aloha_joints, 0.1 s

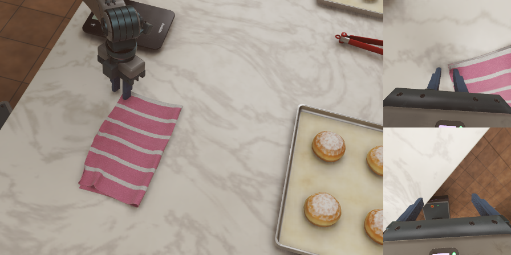R joints 48 0 68 0 -116 0, 724 -240 184, 0 0 -100, 0 -100 0, 110. L joints 0 24 108 24 -106 116, 440 368 14, 0 0 -100, 95 31 0, 27. Torso joints 917. Camera 1259 -33 990, -51 39 -77, 51 86 10
[-0.005, 0.413, 1.888, 0.428, -1.852, 2.019, 0.24, 0.837, 0.000, 1.182, 0.000, -2.018, 0.001, 1.00, 0.917]

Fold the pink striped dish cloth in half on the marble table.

[-0.005, 0.432, 1.918, 0.457, -1.867, 2.040, 0.24, 0.837, 0.000, 1.182, 0.000, -2.018, 0.001, 1.00, 0.916]
